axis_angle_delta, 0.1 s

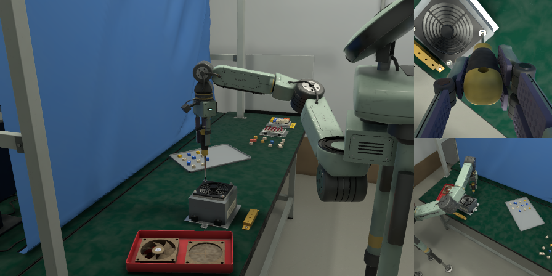R 702 -243 270, 0 0 -100, 74 -68 0, 30. Base. Camera 240 1002 712, 32 -89 -31, -94 -34 -2

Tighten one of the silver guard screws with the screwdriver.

position: 0.1 0.0 -0.2; rotation: 0.00 0.00 -1.00 17.5; gripper: 2.1
base: 0.0 0.0 0.0
